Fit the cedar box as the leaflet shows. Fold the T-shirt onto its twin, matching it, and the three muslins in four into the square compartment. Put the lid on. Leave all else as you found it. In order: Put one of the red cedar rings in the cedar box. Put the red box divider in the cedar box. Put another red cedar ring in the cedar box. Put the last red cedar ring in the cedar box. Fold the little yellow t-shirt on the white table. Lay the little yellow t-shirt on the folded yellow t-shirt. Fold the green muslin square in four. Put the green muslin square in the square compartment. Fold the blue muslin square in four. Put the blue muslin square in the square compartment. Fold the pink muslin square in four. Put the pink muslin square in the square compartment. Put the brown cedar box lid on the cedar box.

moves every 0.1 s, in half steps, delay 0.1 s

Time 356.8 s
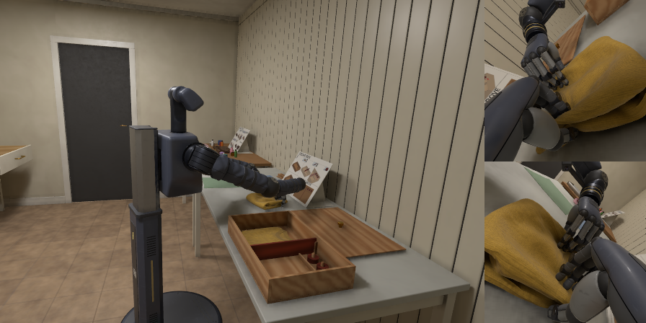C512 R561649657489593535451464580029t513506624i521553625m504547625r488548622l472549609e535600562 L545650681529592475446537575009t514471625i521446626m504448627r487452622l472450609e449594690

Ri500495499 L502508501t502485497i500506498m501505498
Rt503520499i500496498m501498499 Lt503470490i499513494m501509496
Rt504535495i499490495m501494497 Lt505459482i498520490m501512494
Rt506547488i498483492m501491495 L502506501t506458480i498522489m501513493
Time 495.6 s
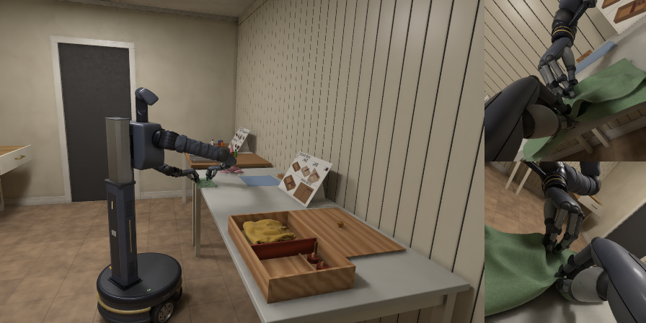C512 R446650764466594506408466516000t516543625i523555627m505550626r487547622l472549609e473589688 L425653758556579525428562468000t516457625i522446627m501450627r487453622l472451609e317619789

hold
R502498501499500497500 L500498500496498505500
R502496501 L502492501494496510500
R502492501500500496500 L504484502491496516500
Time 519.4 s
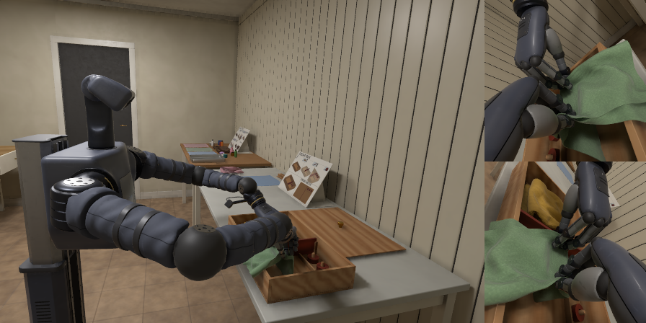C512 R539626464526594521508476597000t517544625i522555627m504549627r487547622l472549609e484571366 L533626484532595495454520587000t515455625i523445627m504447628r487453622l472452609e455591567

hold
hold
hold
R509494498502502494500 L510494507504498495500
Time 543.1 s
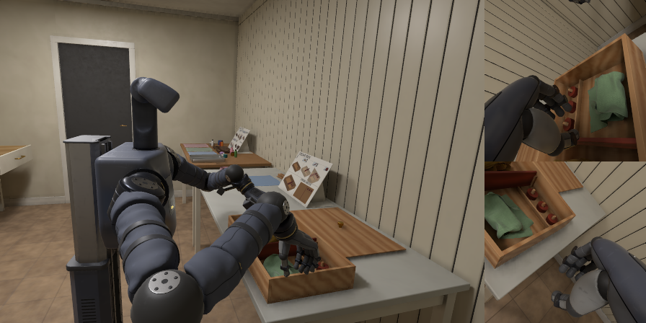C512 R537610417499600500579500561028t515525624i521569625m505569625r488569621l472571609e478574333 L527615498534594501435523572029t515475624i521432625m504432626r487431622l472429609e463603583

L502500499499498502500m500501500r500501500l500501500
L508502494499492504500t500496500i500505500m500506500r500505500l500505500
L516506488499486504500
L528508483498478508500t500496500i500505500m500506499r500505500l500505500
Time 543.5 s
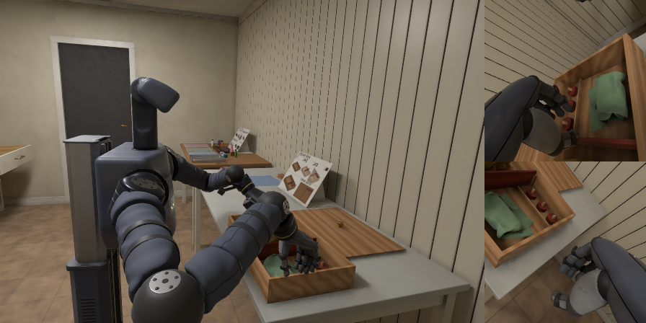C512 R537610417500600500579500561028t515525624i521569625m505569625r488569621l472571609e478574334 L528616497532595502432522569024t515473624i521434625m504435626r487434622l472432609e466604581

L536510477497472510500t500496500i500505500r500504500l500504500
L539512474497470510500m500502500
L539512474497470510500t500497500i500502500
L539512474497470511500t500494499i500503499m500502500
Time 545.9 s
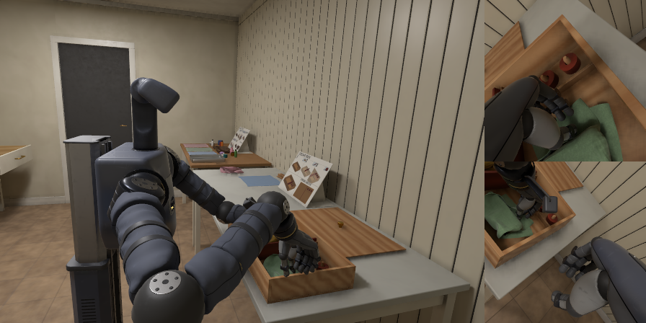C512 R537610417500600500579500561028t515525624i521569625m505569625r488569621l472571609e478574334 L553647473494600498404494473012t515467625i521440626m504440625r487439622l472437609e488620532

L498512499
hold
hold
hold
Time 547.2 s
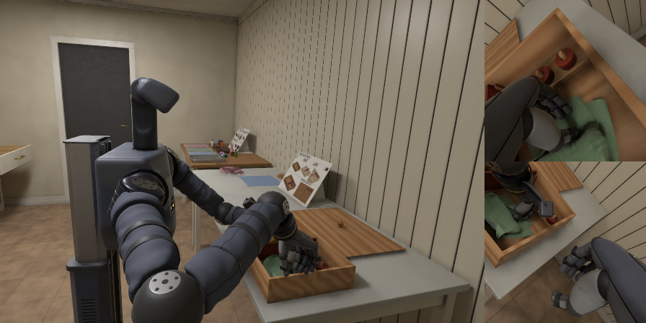C512 R537610417500600500579500561028t515525624i521569625m505569625r488569621l472571609e478574334 L552649473494600498404494473033t515477625i521429625m504430624r488429622l471425609e487621532

L496504501t500524499i499466495m500460495r500482501l501483497
L494504500500500500500t500517499i501488500m501470495r500483499l502490497
L492502498501500498500i501504503m501490499l501494498
L492500498t500502500i501509504m500509504l500496498
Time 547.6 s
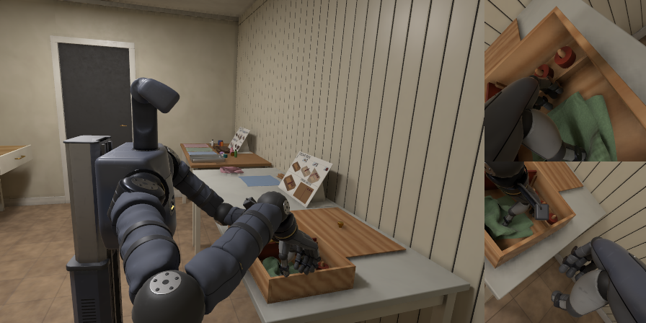C512 R537610417499600500579500561028t515525624i521569625m505569625r488569621l472571609e478574334 L551650473495600499404495473096t515504624i521394622m504387621r488405622l472404607e486622532

L492498498i500506502m500514504
L494498498
L494500498501500498500m500506501
L494500498m500504501
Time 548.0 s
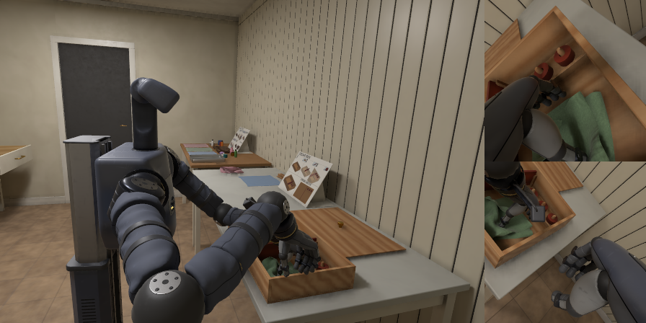C512 R537610417500600500579500561028t515525624i521569625m505569625r488569621l472571609e478574334 L550650472495600499404495473090t515505624i521401625m504399625r488402621l473404606e486622532

L494500500m500502501
L492500498
L492500498
L492500498
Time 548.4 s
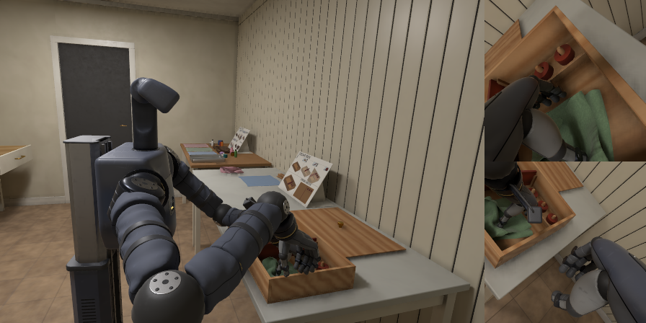C512 R537610417500600500579500561028t515525624i521569625m505569625r488569621l472571609e478574334 L548650472496600500404496473088t515504624i521402625m504402626r488402621l473404606e485623532

L494502498
L494502498501500498500
L492500498t500501500
L492500500
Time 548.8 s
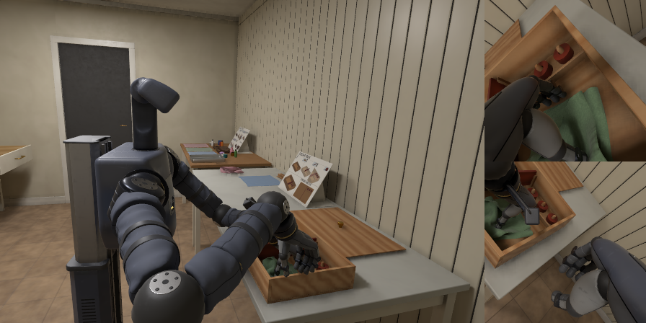C512 R537610417499600500579500561028t515525624i521569625m505569625r488569621l472571609e478574334 L547650471497600500404497473088t515504624i521402625m504402626r488402621l473404606e485624532

L494500498m500500499
L494500498
L494500498
L494500498
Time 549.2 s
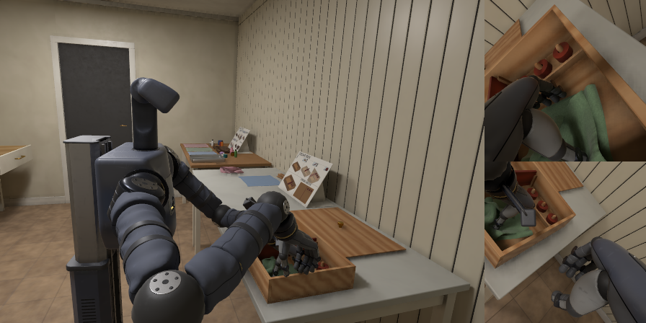C512 R537610417499600500579500561028t515525624i521569625m505569625r488569621l472571609e478574334 L545650471497600500404497473088t515505624i521402625m504402625r488402621l473403606e484624532

L494500498
L494500498
L494500498t501500500
hold
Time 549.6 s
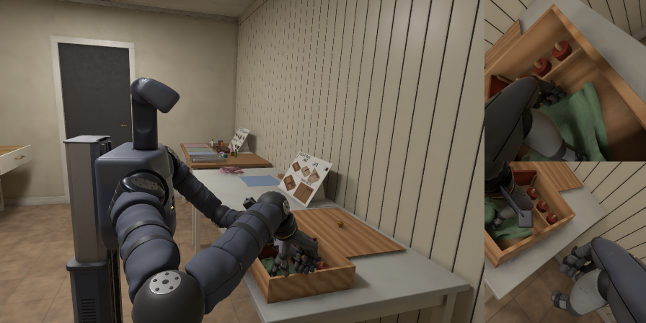C512 R537610417499600500579500561028t515525624i521569625m505569625r488569621l472571609e478574334 L544650471497600500404497473088t515505625i521402625m504402625r488402621l473403606e484624532

L498500499
hold
hold
L500492500t500501499
L500484500
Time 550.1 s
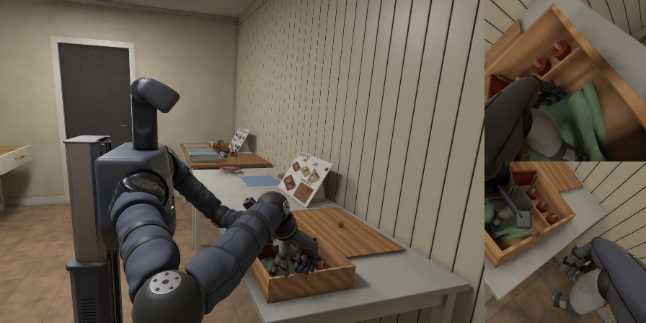C512 R537610417499600500579500561028t515525624i521569625m505569625r488569621l472571609e478574334 L544650471497600500404497473088t515504625i521402625m504402625r488402621l472403606e484625532

L500478500
L502472501
L504470501t500500501
L501472502e512486502
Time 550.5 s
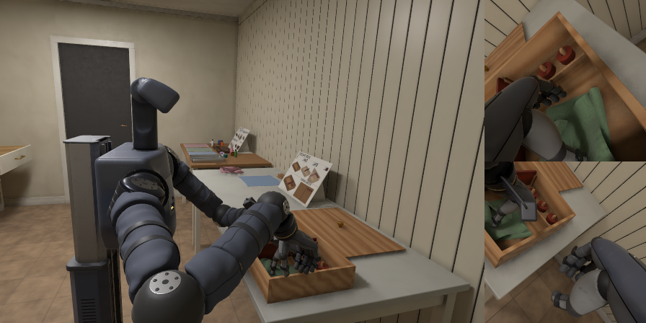C512 R537610417499600500579500561028t515525624i521569625m505569625r488569621l472571609e478574334 L544644470497600500404497473089t515505624i521402625m504402625r488402621l472403606e486623531

L501476502
L502484501
L500492500
hold
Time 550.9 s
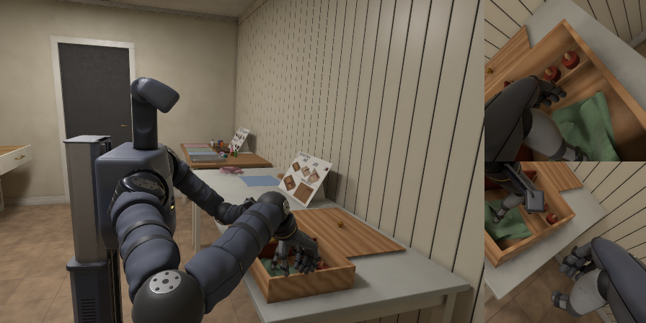C512 R537610417500600500579500561028t515525624i521569625m505569625r488569621l472571609e478574334 L544640471497600500404497473089t515505625i521402625m504402625r488402621l472403606e487621531

hold
hold
L501498504t500493500i500508500m500509501r500509500l500508503
L502496509t500489500i500512500m500513501r500513500l500512503
L503494511i500511500m500512501r500512500l500512502
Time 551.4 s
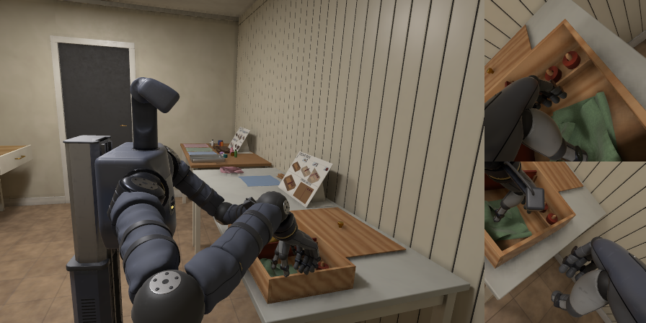C512 R537610417499600500579500561028t515525624i521569625m505569625r488569621l472571609e478574334 L545640471497600500404497473080t515501625i521407626m504407625r488407621l473409608e487621531

L504494516t500491500i500511500m500512500r500512500l500509500
L505492518t500491500i500512500m500512500r500512500e503492518
L504492516t500491500i500511500m500513500r500512500l499508499e508486523
L504492516t500491500i500512500m500513500r500512500l500509499e508484523
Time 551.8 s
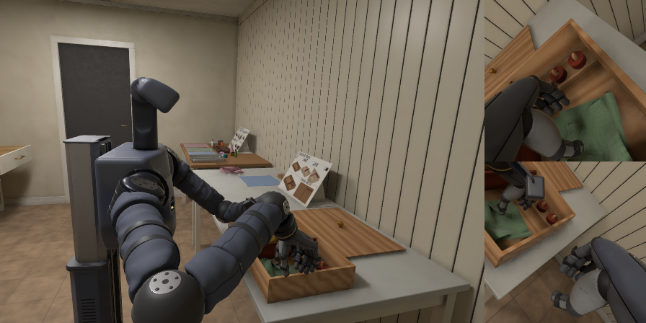C512 R537610417499600500579500561028t515525624i521569625m505569625r488569621l472571609e478574334 L546638475497600500404497473048t515487625i521423626m504425626r488425621l473423610e488619535

L504494516t500490500i500513500m500513500r500512500l500510500e506486521
L505492518t500489500i500511500m500506500r500505500l500505500e503490518
L503492518t500488499m500505499r500505500l500505500e500494515
L503492518t500495499i500503499m500503499l500504500
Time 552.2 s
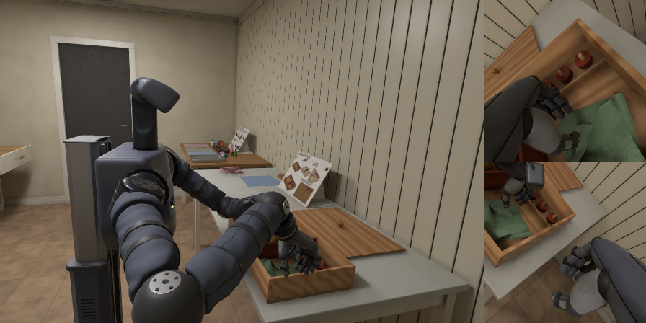C512 R537610417500600500579500561028t515525624i521569625m505569625r488569621l472571609e478574334 L546636479497600500404497473024t515475625i521437626m504436626r488435622l472432609e489616539

L503492518t501486496i500509497m500506498l500503500
L504492516499500502500t500498500i500501500m500501500
L504492516t500490498i500504499m500502499
L505494518t499503502i500495502m500497501
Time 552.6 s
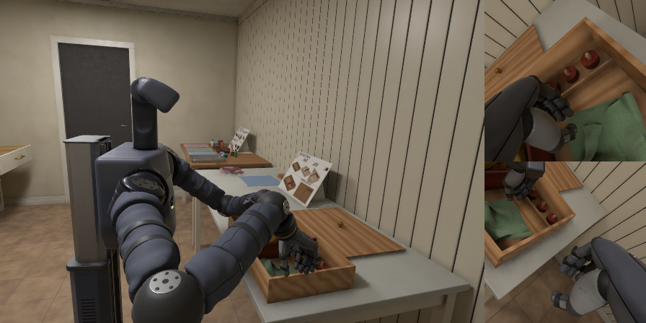C512 R537610417499600500579500561028t515525624i521569625m505569625r488569621l472571609e478574334 L547635482496600499404496473011t516467623i521441625m504440625r488437622l472435609e489616542

L505494518t499502501i500497501
L503492518m500498501
L504492516i500499500
L504492516
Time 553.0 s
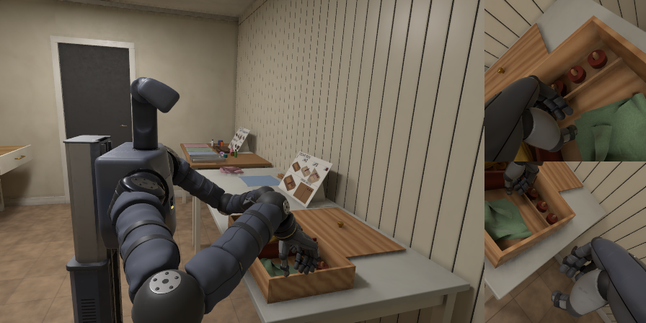C512 R537610417499600500579500561028t515525624i521569625m505569625r488569621l472571609e478574334 L548633486496600499404496473016t515468624i521438625m504438625r488437622l472435609e488615544

L503492518
L504494516
L502496509
hold
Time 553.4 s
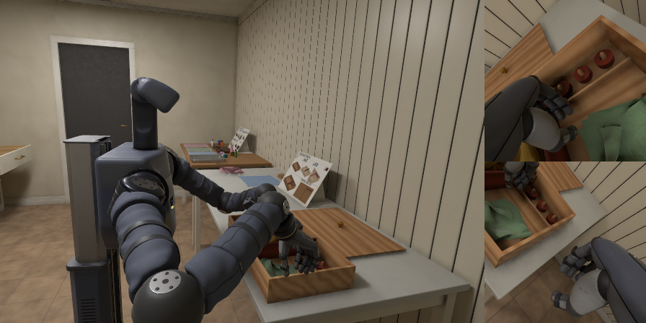C512 R537610417499600500579500561028t515525624i521569625m505569625r488569621l472571609e478574334 L549632489497600499404497473016t515468624i521438625m504438625r488437622l472435609e488614546

L500500500
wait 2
L498500499499506502500t500504500i500496500m500496500r500496500l500496500
L497500497499514502500t500513500i500487500m500487500r500490500l500489500
L497500495500524500500t500520500i500480500m500482500r500483500l500481500
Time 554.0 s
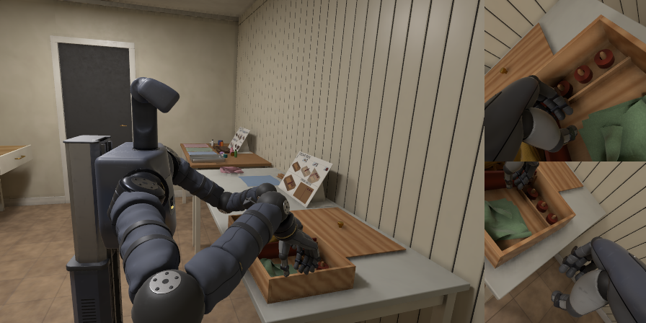C512 R537610417499600500579500561028t515525624i521569625m505569625r488569621l472571609e478574334 L549632489496600499403496476020t515471624i521436625m504435625r488435622l472433609e488614547

L496502493501530502500t500521500i500480500m500480500r500479500l500482500
L496504493501532502500r500486500l501489500
L496502493501532502500r500492500
L494502492501532502500l500498500
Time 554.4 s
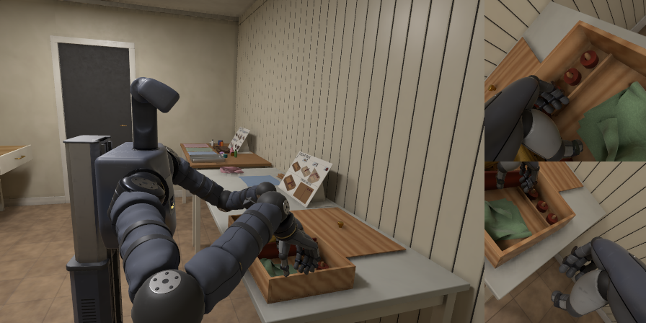C512 R537610417500600500579500561028t515525624i521569625m505569625r488569621l472571609e478574334 L548632488495600501400495495062t515492624i521415626m504415626r488415622l472413609e487614550

L494502492501532502500i500499500l500498499
L495502494501532502500e499488518
L495502494501532502500
L494504492501532502500
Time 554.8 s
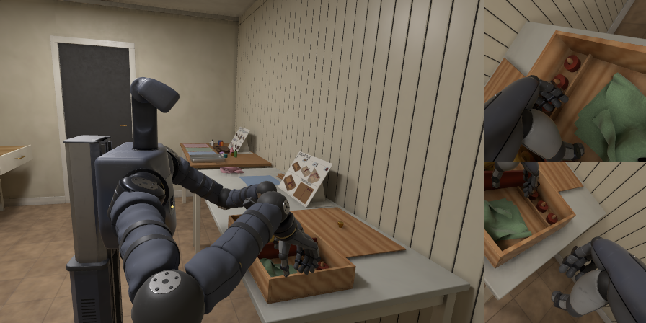C512 R537610417500600500579500561028t515525624i521569625m505569625r488569621l472571609e478574334 L547633486493600505403492523066t515494624i521413626m504413625r488412622l473413610e486611554

L494504492501532502500
L496502493501530502500
L496500493499530502500
L494502492499532502500
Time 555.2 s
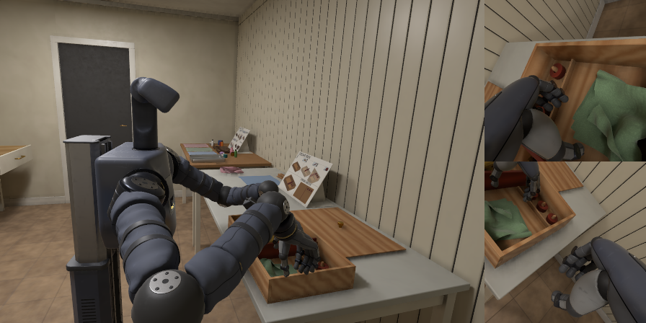C512 R537610417499600500579500561028t515525624i521569625m505569625r488569621l472571609e478574334 L546633485493599507410490543066t515494624i521413626m504413625r488412622l474414610e486610555

L493502494501532502500
L496502493501532502500
L496502493501532502500
L494502492501532502500
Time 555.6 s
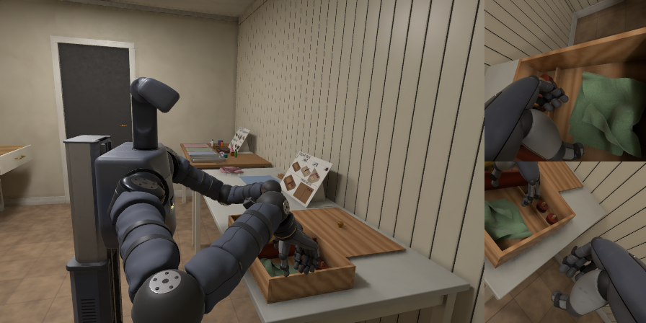C512 R537610417500600500579500561028t515525624i521569625m505569625r488569621l472571609e478574334 L545634483493599510426488566066t515494624i521413626m504413625r488412622l474414610e487608556

L494502492501532502500
L494504492501532502500
L494502492501532502500
L496502493501532502500
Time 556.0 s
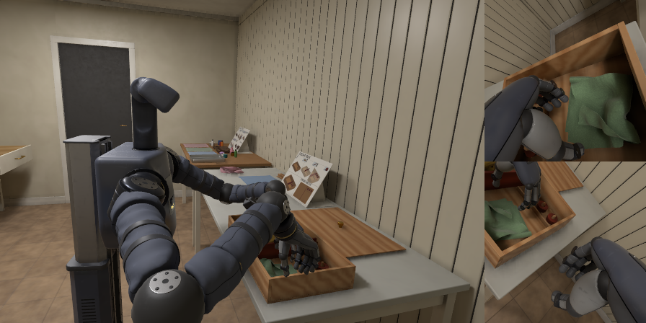C512 R537610417500600500579500561028t515525624i521569625m505569625r488569621l472571609e478574334 L543635481494599513442486580066t515494624i521413626m504413625r488412622l474414610e488607556

L496504493501532502500
L493506494501530502500
L493506494501530502500
L494508492501532502500
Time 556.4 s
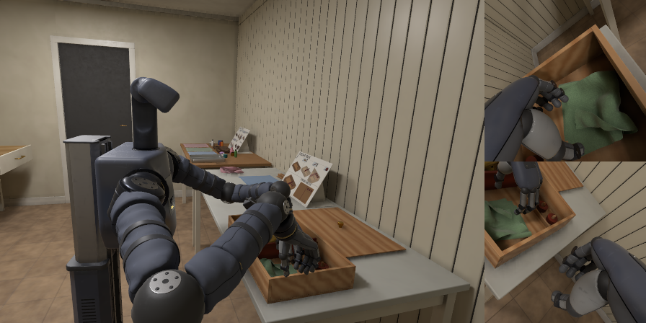C512 R537610417500600500579500561028t515525624i521569625m505569625r488569621l472571609e478574334 L542636480496599515466484593066t515494624i521413626m504413625r488412622l474414610e490606554

L494510492501532502500
L495516494501526502500
L497522497501518502500
L498526499
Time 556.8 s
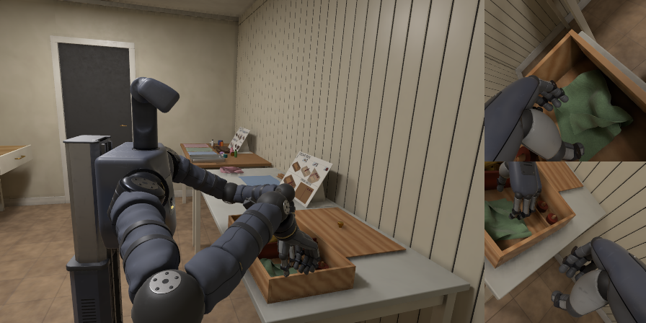C512 R537610417500600500579500561028t515525624i521569625m505569625r488569621l472571609e478574334 L541639478498598517488483598066t515494624i521413626m504413625r488412622l474414610e492606551

L500526500500502500500
L500526500
L498524499
L498520499
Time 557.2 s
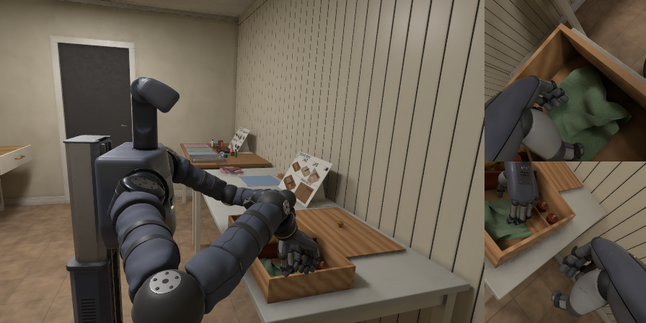C512 R537610417500600500579500561028t515525624i521569625m505569625r488569621l472571609e478574334 L541645478498598517490482598066t515494624i521413626m504413625r488412622l474414610e491608551

L500514500
hold
hold
hold
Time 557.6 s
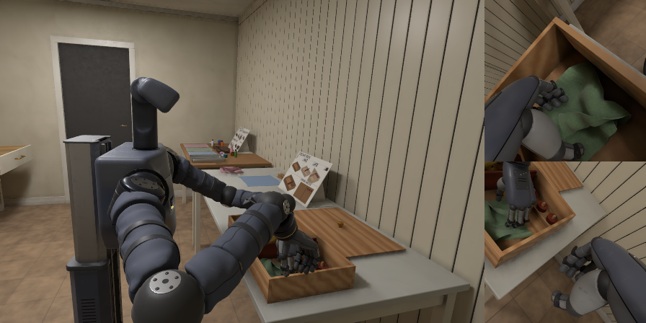C512 R537610417499600500579500561028t515525624i521569625m505569625r488569621l472571609e478574334 L541647478498598517490483598066t515494624i521413626m504413625r488412622l474414610e490609551

L501500504t500491500i500508500m500508500r500508500l499504499
L501500511502500501500t500487500i500511500m500512500r500512500l499507499
L500500513t500488500i500511500m500512500r500512500l499507499
L500500513502500501500t500489500i500512500m500513500r500512500l500509499
L501500511504500499500t500490500i500512500m500513500r500512500l500511500
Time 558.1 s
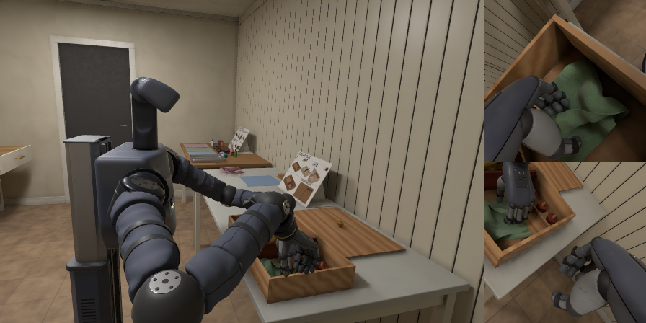C512 R537610417499600500579500561028t515525624i521569625m505569625r488569621l472571609e478574334 L541647480497598518490481598042t515482624i521424626m504425626r488424622l472421609e490608552

L501500511t500491500i500513500m500512500r500513500l500512500
L498500512502500501500t500490500i500506500m500506500r500506500l500510500
L498500512502500501500t501500500m500501500r500506500
L501502511502500501500t501491497i500506498m500504498r500507500l500508500
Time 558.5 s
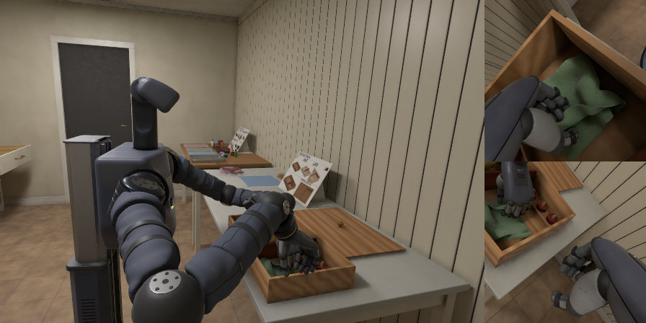C512 R537610417499600500579500561028t515525624i521569625m505569625r488569621l472571609e478574334 L541647482497598520490479597020t515472624i521437626m504438626r488437622l472434609e490608553

L501502511502500501500t500498500i500503500m500502500r500502500l500501500
L501500511504500501500t500493498i500504499m500502499r500503499l500504500
L501500511t501483494i499509497m500505498r500502499
L500500513502500499500t500499500i500501500m500501500r500501500l500501500
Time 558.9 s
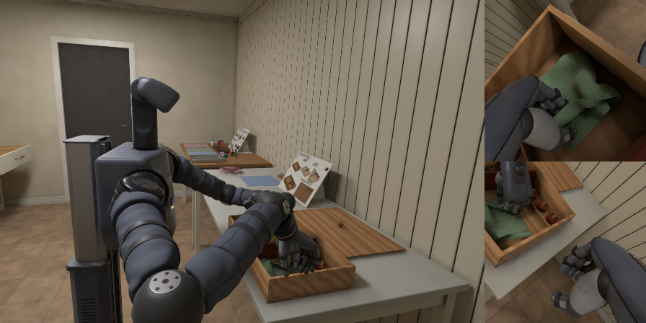C512 R537610417499600500579500561028t515525624i521569625m505569625r488569621l472571609e478574334 L541647485497597522490477597011t515467624i521441625m504440625r488441622l472439609e489607554

L498502512502500499500t501494499i500504499m500502500r500503500l500502500
L498502512502500501500t501495499i500504499m500502500l500502500
L500502513502500501500t500495499r500503500l500503500
L501500511502500501500t500499500i500502500r500503500l500503500
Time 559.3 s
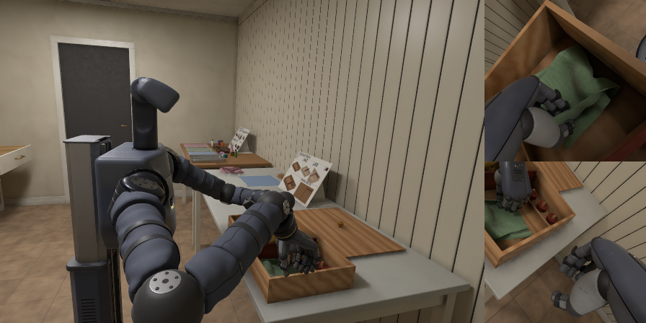C512 R537610417500600500579500561028t515525624i521569625m505569625r488569621l472571609e478574334 L541648488497597524490476596000t516459622i521445624m504444624r488445621l472443609e489607555

L501500511504500501500t500501500i500501500
L501500511t499503501i500501500m500500501
L500502513502500501500t499503501r500501500l500501500
L500502515502500501500t499503502i500500501m500499501
